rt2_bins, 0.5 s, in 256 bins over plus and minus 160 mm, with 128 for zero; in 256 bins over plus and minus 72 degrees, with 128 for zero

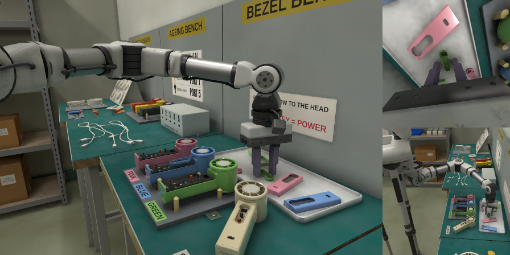R 729 -248 18, 0 0 -100, -84 55 0, 32. Base. Camera 182 -522 290, 70 66 -26, 68 -73 -4

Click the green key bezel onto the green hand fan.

0 126 129 131 128 128 130 235 128 128 128
